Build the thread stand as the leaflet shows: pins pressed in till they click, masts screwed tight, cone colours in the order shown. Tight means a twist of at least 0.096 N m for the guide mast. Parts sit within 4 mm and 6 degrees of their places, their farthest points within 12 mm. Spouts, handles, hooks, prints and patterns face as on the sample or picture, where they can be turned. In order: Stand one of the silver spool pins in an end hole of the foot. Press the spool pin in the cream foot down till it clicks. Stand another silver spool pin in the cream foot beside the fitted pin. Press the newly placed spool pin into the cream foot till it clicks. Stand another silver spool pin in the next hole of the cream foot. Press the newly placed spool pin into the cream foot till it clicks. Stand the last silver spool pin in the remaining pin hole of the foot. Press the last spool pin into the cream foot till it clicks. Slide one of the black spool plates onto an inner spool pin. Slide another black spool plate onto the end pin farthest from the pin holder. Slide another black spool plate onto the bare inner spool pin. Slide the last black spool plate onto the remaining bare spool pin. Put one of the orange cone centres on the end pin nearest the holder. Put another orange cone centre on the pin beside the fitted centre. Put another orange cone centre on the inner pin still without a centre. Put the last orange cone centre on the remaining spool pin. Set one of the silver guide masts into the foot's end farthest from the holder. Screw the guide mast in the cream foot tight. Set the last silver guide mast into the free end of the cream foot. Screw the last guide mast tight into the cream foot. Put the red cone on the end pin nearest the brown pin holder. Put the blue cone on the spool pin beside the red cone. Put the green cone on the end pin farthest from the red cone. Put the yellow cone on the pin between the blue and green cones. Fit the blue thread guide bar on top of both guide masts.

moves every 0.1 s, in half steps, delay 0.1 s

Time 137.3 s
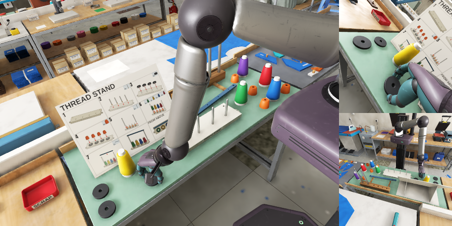C540 R465669362500600500415500553051t515513625i524579626m507578625r491540558l479540553e513532349

R533426514
R563420526500502500500t501514498r500501499l500501499
R592428539500504500500
R609444552
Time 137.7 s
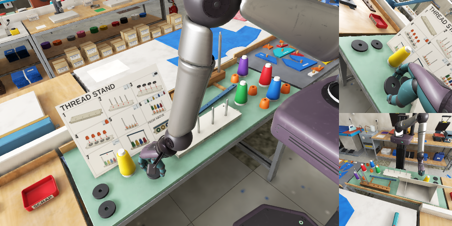C540 R469659364500600500415500553051t515513625i524578626m507578625r490541557l479541552e517522351

R615452559500504500500r500502499
R612454566500506500500
R610454570500506500500
R606452578500506500500
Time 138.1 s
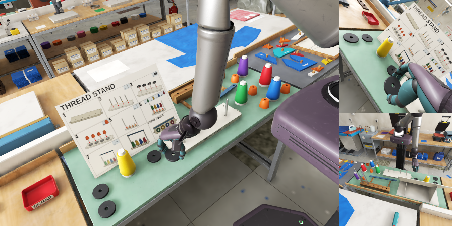C540 R488649374500600500417500555051t515513624i524579626m507578625r490543556l478541551e525511363

R601452584500504500500
R595452590500504500500
R591454593500506500500
R585454599
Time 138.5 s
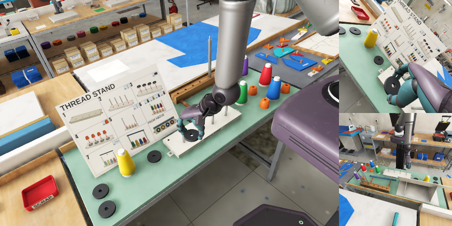C540 R506641389500600500418500558050t515513624i524579626m507578625r490543556l478541551e536502377

R578454603500506498500
R572454608
R566454612500506500500
R558474607
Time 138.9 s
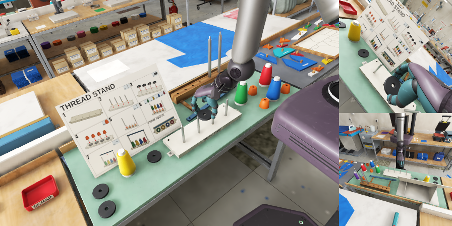C540 R519633406501600500420500560050t515513624i524579626m507578625r490543556l478541551e552494388

R549510593500504500500
R534538566
R518550535500502500500
R505538510
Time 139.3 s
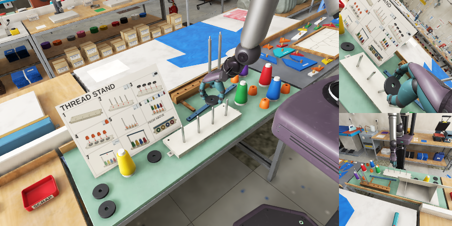C540 R528633423501600500422501562050t515513624i524579626m507578625r490543556l478541551e564495399

hold
hold
R502500498
hold
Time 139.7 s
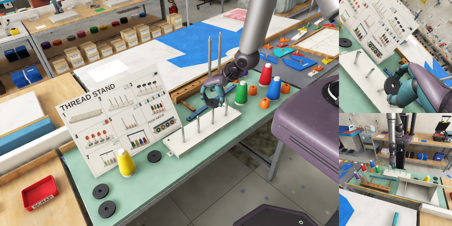C540 R528638425500600500422500563050t515513624i524579626m507578625r490543556l478541551e563499403

hold
R504508496
R504520492
R504530492
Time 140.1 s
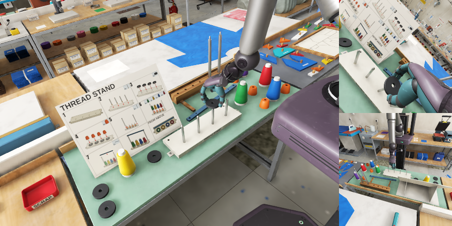C540 R529639424501600500422500563050t515513624i524579626m507578625r490543556l478541551e562500403

R502536494
R502544496
R502554496
R502570496
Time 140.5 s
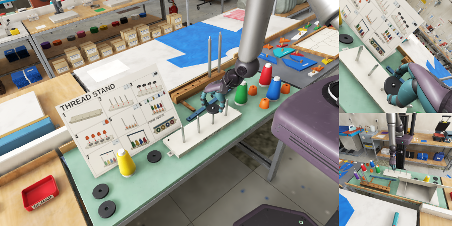C540 R529646424501600500422500563050t515513624i524579626m507578625r490543556l478541551e559505406

R502582494
R502576496
R502562496
R502542498
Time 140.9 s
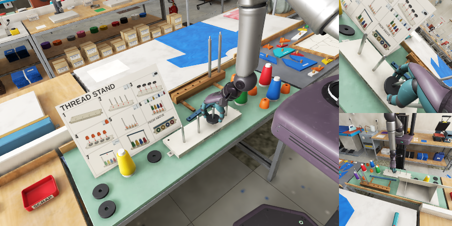C540 R529659423501600500422501563050t515513624i524579626m507578625r490543556l478541551e553518412

R502530498
R502518498
hold
hold
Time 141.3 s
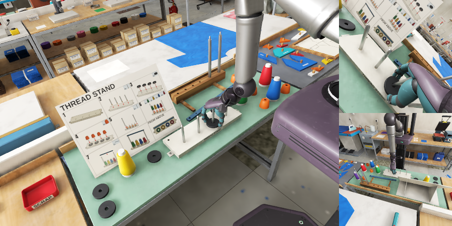C540 R529664423500600500422500563050t514513624i524578625m507578625r490543556l478541551e551525414

hold
R502500498t501507500i500496500m500497500
Rt500501500i500500501m500500501
R502498498t500498500i500502500m500502500
R502494498t500496500i500504500m500504500
R502482498t500490499i500511499m500511499r500499502l500499501
R500462498t501492500m500511500r500497503l501497503
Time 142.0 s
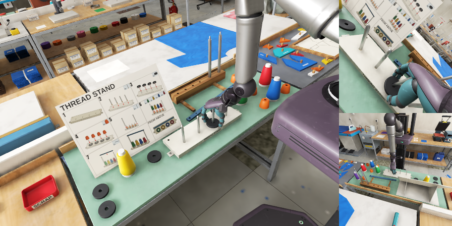C540 R529664423500600500422500563055t514511624i524581626m507581626r490543556l478541551e551525414

R496432494t501496500i500506500m500506500r500498506l500498505
R489408487500498500500r500499504l500499503
R470396472500496500500l500500502
R450400455500492500500r500500502l501500502
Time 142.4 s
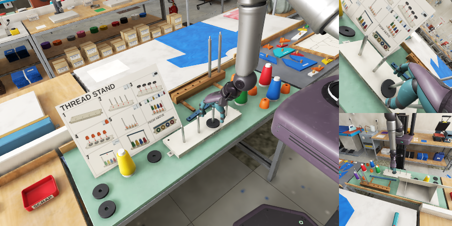C540 R528654422500600500422500562072t515504624i524590626m507590625r490540561l478539555e553515410

R430420436500490500500
R416444423500488500500r500500502
R409468417500486500500r500500502l500500502
R403482414500486500500r500500502
